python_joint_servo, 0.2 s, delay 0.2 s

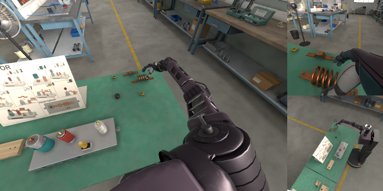R joints 38 46 -20 57 82 -51 6, 606 -363 893, 17 59 -79, 96 -28 0, 66, tips 13 0 104, 20 78 105, 6 79 105, -8 33 56, -18 33 49. Torso joints 687. Base. Head -32 52. Camera 115 -43 1401, 52 -33 -79, -53 -85 0
arm.servo_j([0.662, 0.807, -0.356, 1.000, 1.439, -0.888, 0.109])
arm.gripper.move(0.066)
arm.move_thumb(0.013, 0.000, 0.104)
arm.move_index(0.020, 0.078, 0.105)
arm.move_middle(0.006, 0.079, 0.105)
arm.move_ring(-0.008, 0.033, 0.056)
arm.move_little(-0.018, 0.033, 0.049)
torso.move(0.687)
base.move(0.000, 0.000, 0.000)
head.move(-0.560, 0.907)

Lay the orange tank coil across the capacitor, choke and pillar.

arm.servo_j([0.648, 0.754, -0.369, 0.976, 1.414, -0.837, 0.099])
arm.move_index(0.021, 0.079, 0.105)
arm.move_ring(-0.009, 0.033, 0.056)
